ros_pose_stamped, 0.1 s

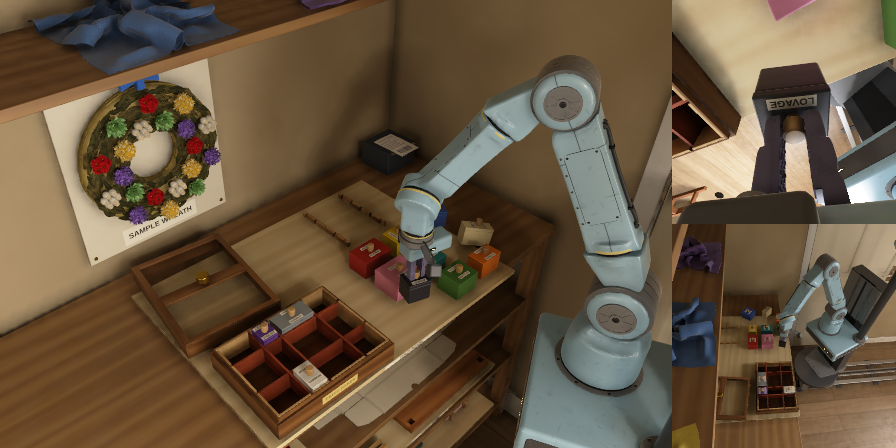R 452 -11 148, 0 -1 -100, -64 -77 1, 14. Camera 243 956 1015, 29 -74 -60, -93 -37 0
pose: {position: {x: 0.4522, y: -0.0109, z: 0.1482}, orientation: {x: 0.941, y: -0.339, z: -0.001, w: 0.004}}
gripper: {position: 0.0140}

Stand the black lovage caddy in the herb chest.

pose: {position: {x: 0.5041, y: 0.0102, z: 0.1602}, orientation: {x: 0.955, y: -0.298, z: 0.000, w: 0.004}}
gripper: {position: 0.0002}
